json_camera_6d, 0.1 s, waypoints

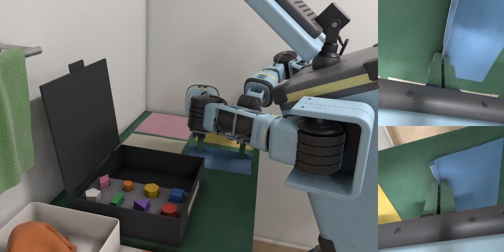R 203 114 1285, -7 91 40, -22 38 -90, 2. L 44 91 1313, -6 92 40, -22 38 -90, 2. Base. Camera 629, 6 -91 -40
{"right": {"position": [0.203, 0.114, 1.285], "rotation": [0.972, 0.150, -0.179, -0.224, 0.377, -0.899], "gripper": 0.002}, "left": {"position": [0.044, 0.091, 1.313], "rotation": [0.975, 0.138, -0.176, -0.215, 0.376, -0.901], "gripper": 0.002}, "base": [0.000, 0.000, 0.000]}

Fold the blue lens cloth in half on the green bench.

{"right": {"position": [0.204, 0.115, 1.290], "rotation": [0.972, 0.147, -0.183, -0.226, 0.374, -0.899], "gripper": 0.006}, "left": {"position": [0.045, 0.094, 1.319], "rotation": [0.975, 0.133, -0.175, -0.213, 0.375, -0.902], "gripper": 0.000}, "base": [0.000, 0.000, 0.000]}
